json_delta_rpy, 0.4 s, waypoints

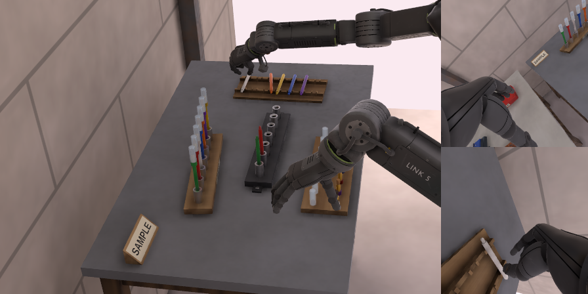R 679 -476 865, -2 -50 -87, 100 -2 -1, 8, tips 12 24 105, 13 54 105, 5 36 62, -8 34 56, -18 33 50. L 364 437 1117, 0 0 -100, -100 0 0, 81, tips 13 10 103, 18 -89 104, 3 -90 105, -11 -90 102, -24 -88 86. Base. Camera 217 1435 1929, 23 -80 -56, -97 -22 -9

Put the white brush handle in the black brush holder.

{"right": {"position": {"x": 0.1, "y": 0.6, "z": -38.1}, "rotation": {"roll": 0.0, "pitch": -0.1, "yaw": 0.0}, "thumb": {"thumb_x": 0.5, "thumb_y": -0.3, "thumb_z": 0.0}, "index": {"index_x": -0.1, "index_y": 0.2, "index_z": 0.2}, "middle": {"middle_x": -0.4, "middle_y": 0.1, "middle_z": -0.8}, "ring": {"ring_x": 0.0, "ring_y": 0.0, "ring_z": 0.1}, "little": {"little_x": 0.3, "little_y": 0.0, "little_z": -0.5}}, "left": {"position": {"x": -0.1, "y": 0.1, "z": 0.0}}, "base": {"forward": 0.0, "left": -0.1, "turn_left": 0.0}}
